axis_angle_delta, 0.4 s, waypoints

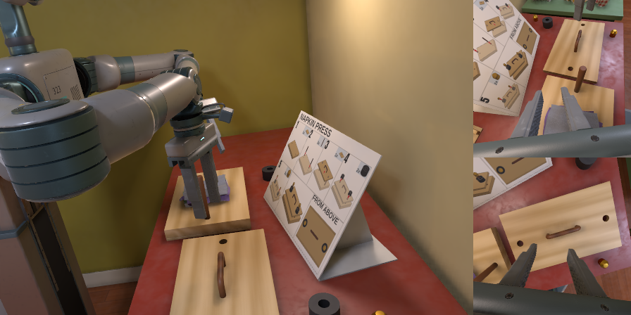R 466 -253 188, 5 -2 -100, -42 -91 0, 59. L 476 56 199, 26 -64 -72, -92 -40 2, 35. Base. Camera 557 -965 565, -2 93 -36, 99 -3 -14

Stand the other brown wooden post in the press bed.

right position: 0.0 0.0 0.0
left position: 6.1 6.8 1.1; rotation: 0.30 0.36 0.88 30.3
base: 0.0 0.0 0.0
